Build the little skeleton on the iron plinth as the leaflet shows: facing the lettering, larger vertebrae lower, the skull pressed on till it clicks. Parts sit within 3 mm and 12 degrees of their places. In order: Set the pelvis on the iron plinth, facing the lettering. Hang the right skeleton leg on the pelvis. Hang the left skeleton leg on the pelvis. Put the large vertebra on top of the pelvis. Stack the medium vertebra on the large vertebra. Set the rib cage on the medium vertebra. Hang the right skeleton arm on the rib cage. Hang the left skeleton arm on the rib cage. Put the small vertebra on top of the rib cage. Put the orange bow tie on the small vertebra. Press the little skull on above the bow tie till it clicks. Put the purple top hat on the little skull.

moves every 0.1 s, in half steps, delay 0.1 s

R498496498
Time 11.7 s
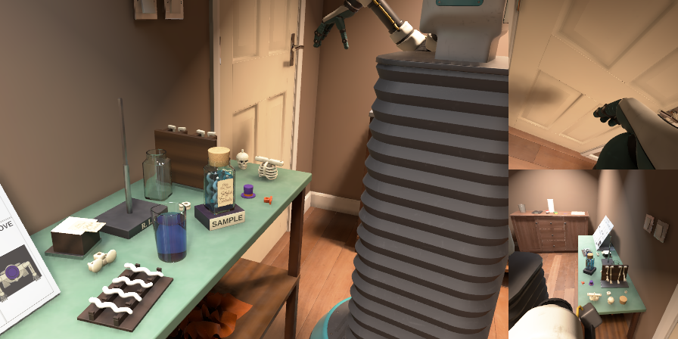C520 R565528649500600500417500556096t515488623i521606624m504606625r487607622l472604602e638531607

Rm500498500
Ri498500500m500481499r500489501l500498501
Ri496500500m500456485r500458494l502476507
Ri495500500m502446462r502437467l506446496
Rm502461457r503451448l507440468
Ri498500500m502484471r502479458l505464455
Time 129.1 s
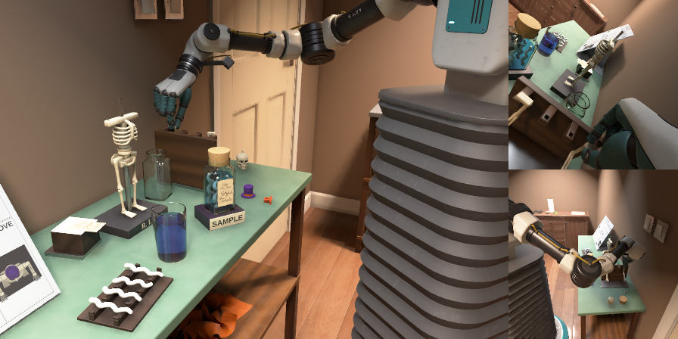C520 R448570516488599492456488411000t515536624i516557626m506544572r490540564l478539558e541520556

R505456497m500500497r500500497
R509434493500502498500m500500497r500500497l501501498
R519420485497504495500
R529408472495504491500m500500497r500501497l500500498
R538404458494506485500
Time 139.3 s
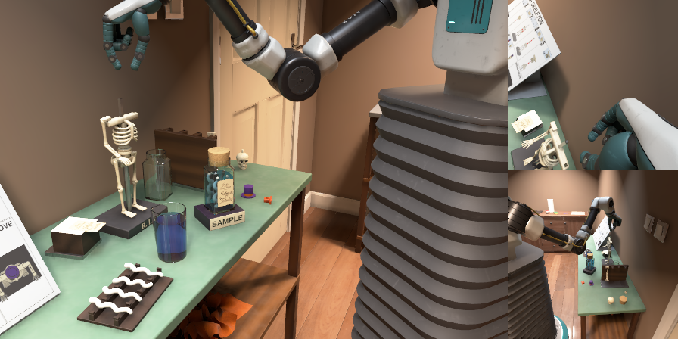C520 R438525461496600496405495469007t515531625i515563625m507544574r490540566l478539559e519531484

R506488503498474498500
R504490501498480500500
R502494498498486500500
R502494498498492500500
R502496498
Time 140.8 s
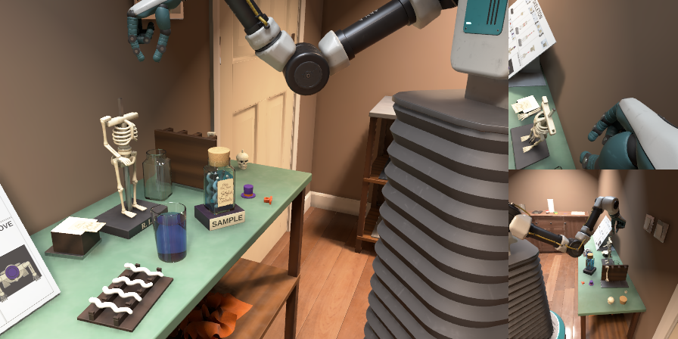C520 R446523482496600495403495476007t515531625i515563625m507544574r490540566l478539559e530529490

B509535437
B507529446
B505522459
B503513476
hold
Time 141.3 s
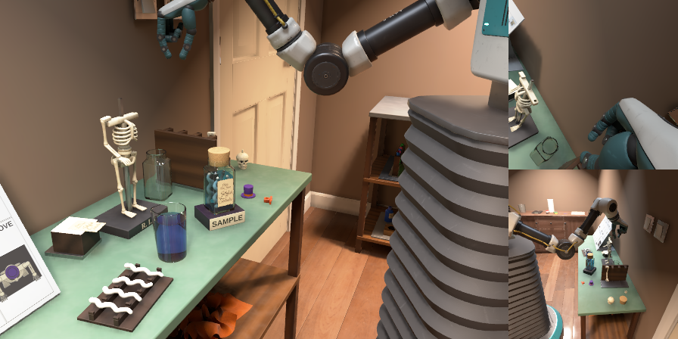C520 R456523496496600496400495493007t515531625i515563625m507544574r490540566l478539559e539529491

hold
hold
hold
hold
hold
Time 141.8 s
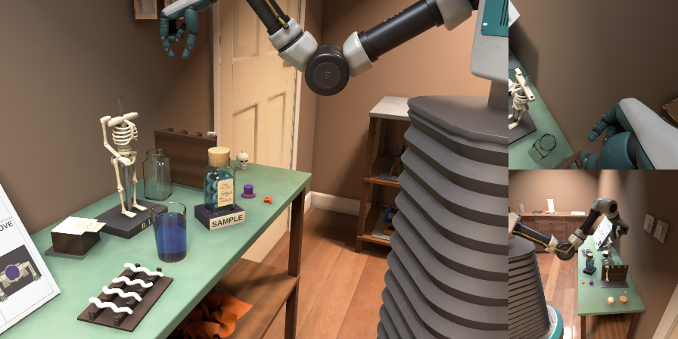C520 R456524497496600496400495494007t515531625i515563625m507544574r490540566l478539559e539529490

hold
hold
hold
R504500501500494500500
R508506501498486502500
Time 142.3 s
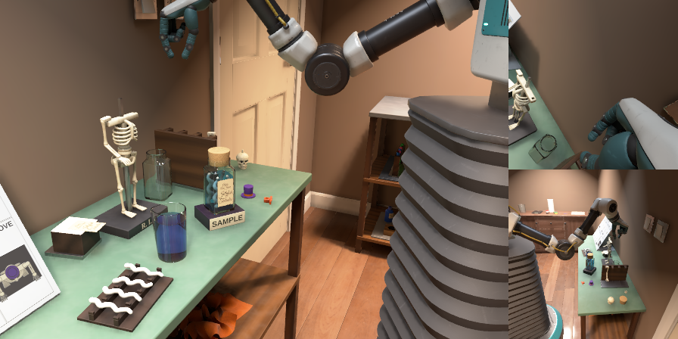C520 R456523497496600496400495493007t515531625i515563625m507544574r490540566l478539559e539529490

R513518506496478501500
R520530514496474501500
R527548523494468499500
R530560527492464499500
R532568528492460499500
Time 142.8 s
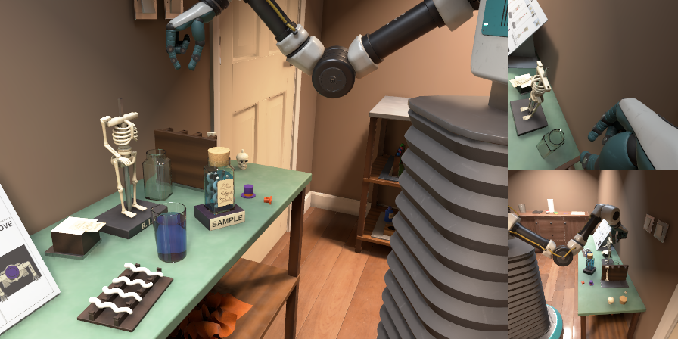C520 R460533501497600491405495470007t515531625i515563625m507544574r490540566l478539559e547533504

R532568528492460499500
R528564527494460499500
R526560527494460501500
R523554522494460501500
R521548522492460501500
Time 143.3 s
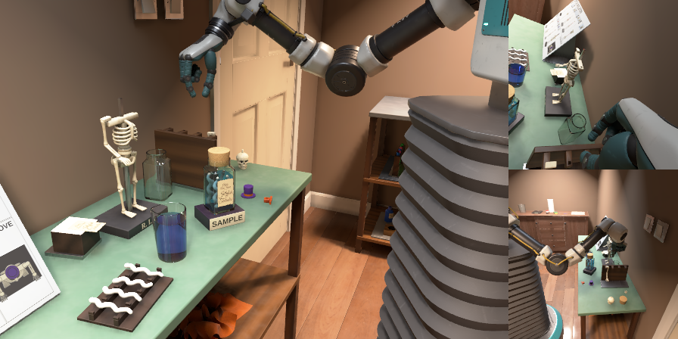C520 R466548507502599486418493443007t515531625i515563625m507544574r490540566l478539559e555533514

R517540519492460501500
R515532517494462501500
R512522510496468501500
R510516504496474499500
R508510499498480500500
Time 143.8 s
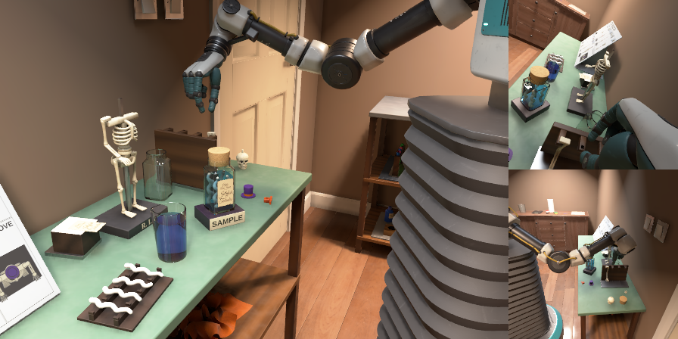C520 R470557511506598481440489421007t515531625i515563625m507544574r490540566l478539559e553529516

R505508495498486500500
R505504497500492500500
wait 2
R503496496
hold
R502504488
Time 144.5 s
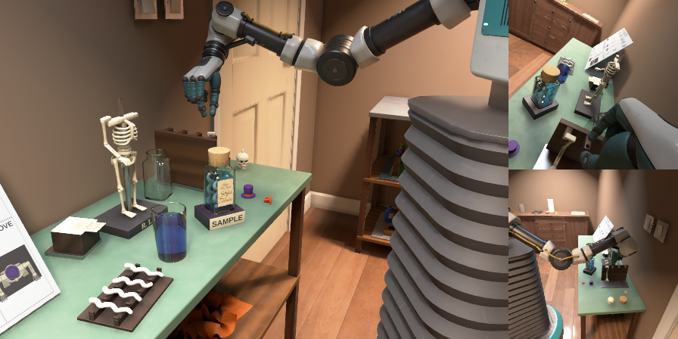C520 R470559511508598481447488416007t515531625i515563625m507544574r490540566l478539559e550527514

R504516476
R506528466500498498500
R508534463
R507534471
R507532481
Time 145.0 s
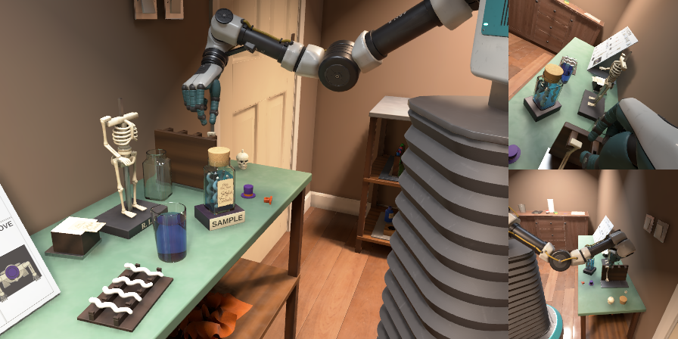C520 R471566505510598481447489416007t515531625i515563625m507544574r490540566l478539559e551532511

R505522493
hold
hold
R500496498
hold
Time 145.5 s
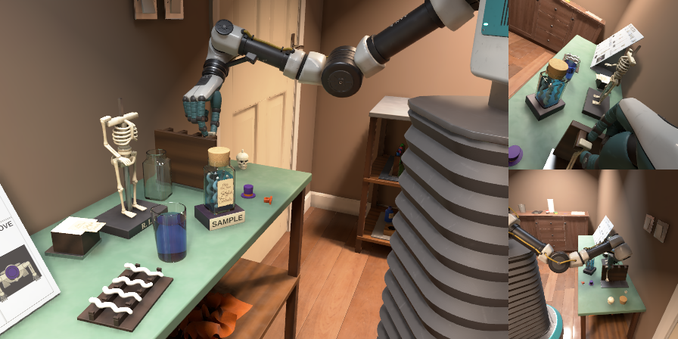C520 R471570504510598481447489416007t515531625i515563625m507544574r490540566l478539559e552533510

hold
Rt499505500i500496500
hold
Rt500505500i501495500
Rt500505500i500495500
